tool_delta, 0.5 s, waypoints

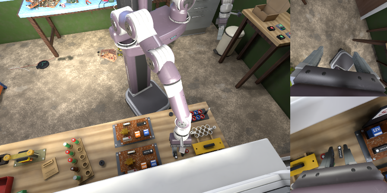R 162 780 130, 1 88 -47, -100 0 -3, 32. L 548 680 933, 13 95 -27, -45 -18 -87, 94. Base. Camera 852, -1 86 51, 100 1 0

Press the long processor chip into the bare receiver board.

R487500520500495500494 L500500500 B500500500
